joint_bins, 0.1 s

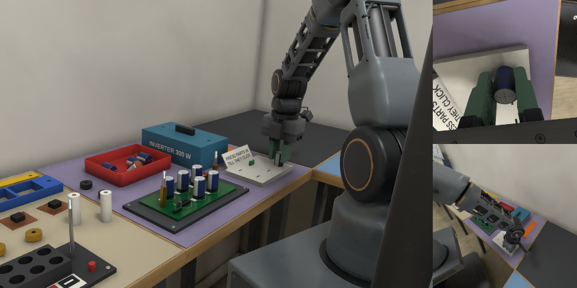R joints 25 26 110 0 43 48, 447 -184 41, 0 0 -100, -96 -29 0, 24. Torso joints 421. Base. Camera -208 537 378, 75 -58 -32, -59 -80 7

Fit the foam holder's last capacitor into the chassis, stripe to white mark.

128 126 128 128 130 128 1 128 128 128 128
